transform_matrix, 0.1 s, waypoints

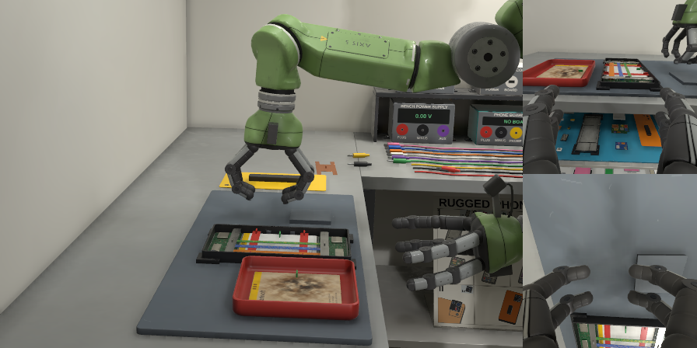R 510 -200 37, 7 1 -100, -100 -1 -7, 44, tips 18 -30 132, 18 30 131, -18 30 131, -18 -30 130. L 303 4 27, 99 1 -17, 1 -100 0, 126, tips 18 74 147, 18 -74 147, -18 -74 146, -18 74 147. Base. Camera 428 1026 379, 7 -97 -24, -100 -8 1
right matrix: 0.012 -0.997 0.070 0.510 -1.000 -0.011 0.008 -0.200 -0.007 -0.070 -0.998 0.037; gripper: 0.044; thumb: 0.018 -0.030 0.132; index: 0.018 0.030 0.131; middle: -0.018 0.030 0.131; ring: -0.018 -0.030 0.130
left matrix: 0.169 0.009 0.986 0.303 -0.001 -1.000 0.010 0.004 0.986 -0.003 -0.169 0.027; gripper: 0.126; thumb: 0.018 0.074 0.147; index: 0.018 -0.074 0.147; middle: -0.018 -0.074 0.146; ring: -0.018 0.074 0.147
base: 0.000 0.000 0.000

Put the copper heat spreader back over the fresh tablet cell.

right matrix: 0.003 -0.996 0.090 0.478 -1.000 -0.002 0.006 -0.337 -0.006 -0.090 -0.996 0.036; thumb: 0.018 -0.030 0.131; index: 0.018 0.031 0.131; middle: -0.018 0.031 0.131
left matrix: 0.169 0.009 0.986 0.303 0.000 -1.000 0.010 0.004 0.986 -0.002 -0.169 0.027; ring: -0.018 0.073 0.146
base: 0.000 0.000 0.001
